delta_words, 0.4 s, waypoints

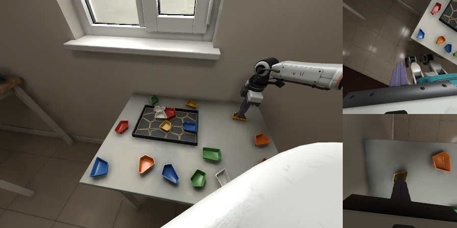R 358 488 467, 0 100 0, -26 0 -96, 0. L -382 195 7, 0 100 0, 88 0 47, 0. Base. Head -28 46. Camera 516, 0 72 70, 100 0 0

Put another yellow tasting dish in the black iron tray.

R down 6 tipaway 0 open 12 L right 0 open 1 B500500500
